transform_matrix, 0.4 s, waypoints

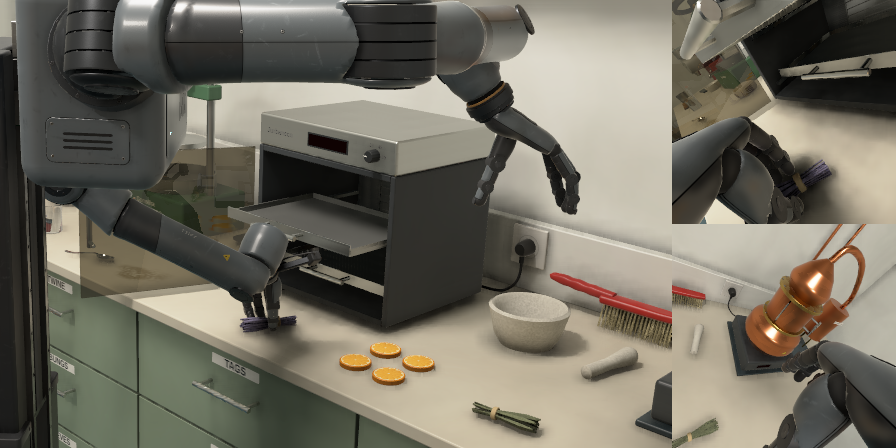R 603 52 370, 0 0 -100, 100 0 0, 96, tips 17 -13 122, 29 106 123, 6 107 125, -18 107 121. L 247 459 23, 13 15 -98, 29 -95 -11, 24, tips 17 -24 124, 25 -65 125, 6 -64 125, -14 -64 121. Camera 284 -1281 704, 4 96 -27, 100 -3 5
right matrix: -0.001 1.000 -0.001 0.603 1.000 0.001 0.000 0.052 0.000 -0.001 -1.000 0.370; gripper: 0.096; thumb: 0.017 -0.013 0.122; index: 0.029 0.106 0.123; middle: 0.006 0.107 0.125; ring: -0.018 0.107 0.121
left matrix: 0.949 0.287 0.132 0.247 0.267 -0.952 0.152 0.459 0.169 -0.109 -0.980 0.023; gripper: 0.024; thumb: 0.017 -0.024 0.124; index: 0.025 -0.065 0.125; middle: 0.006 -0.064 0.125; ring: -0.014 -0.064 0.121

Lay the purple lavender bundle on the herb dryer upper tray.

right matrix: -0.002 1.000 0.000 0.603 1.000 0.002 0.000 0.052 0.000 0.000 -1.000 0.370
left matrix: 0.960 0.242 0.139 0.240 0.218 -0.962 0.166 0.445 0.174 -0.129 -0.976 0.063; gripper: 0.007; thumb: 0.018 -0.040 0.120; index: 0.024 -0.056 0.123; middle: 0.006 -0.060 0.123; ring: -0.013 -0.059 0.121
